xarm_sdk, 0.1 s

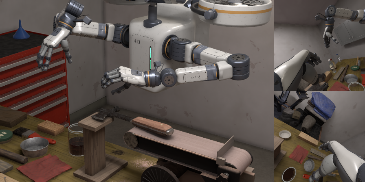R 498 -62 395, 0 0 -100, 100 0 0, 96, tips 15 -12 123, 21 106 124, 4 106 125, -13 107 122, -28 104 102. L 407 129 329, 46 -62 -64, -59 32 -74, 39, tips 15 -20 124, 21 -74 125, 4 -75 125, -12 -75 122, -27 -77 110. Camera 1444 1317 948, -65 -66 -37, -71 70 0
right.set_servo_cartesian([498.4, -62.2, 394.6, 180.0, 0.0, 90.0])
right.set_gripper_position(850)
right.move_thumb(14.9, -12.0, 123.1)
right.move_index(21.1, 105.6, 124.2)
right.move_middle(3.9, 106.3, 125.3)
right.move_ring(-12.6, 106.7, 121.6)
right.move_little(-28.2, 104.3, 102.2)
left.set_servo_cartesian([406.9, 129.2, 329.1, -130.8, -12.4, -132.5])
left.set_gripper_position(349)
left.move_thumb(15.2, -19.9, 124.1)
left.move_index(20.9, -73.9, 125.4)
left.move_middle(4.1, -74.6, 125.1)
left.move_ring(-12.4, -75.0, 121.7)
left.move_little(-27.2, -77.2, 109.6)

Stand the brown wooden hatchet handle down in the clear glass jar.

left.set_servo_cartesian([400.2, 122.2, 318.4, -124.8, -11.8, -135.3])
left.set_gripper_position(352)
left.move_thumb(15.3, -19.5, 124.1)
left.move_index(20.9, -74.1, 125.4)
left.move_middle(4.1, -75.1, 125.4)
left.move_ring(-12.5, -74.9, 121.7)
left.move_little(-27.1, -77.1, 109.6)
